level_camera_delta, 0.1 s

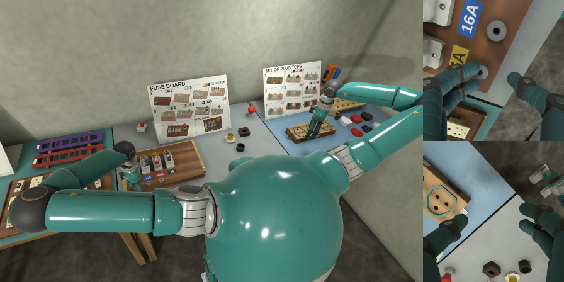R 517 685 752, 1 100 1, -37 1 -93, 63, tips 0 -40 145, 12 39 147, -12 40 147. L -262 801 482, -2 100 2, 65 3 -76, 33, tips 0 26 145, 12 -25 147, -12 -25 147. Base. Camera 856, 4 72 69, 100 -6 0

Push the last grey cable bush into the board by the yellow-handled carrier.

R500500500500500500501t500499500m500500500 L500496501500500500503t500501500i500497501m500498500 B500500500
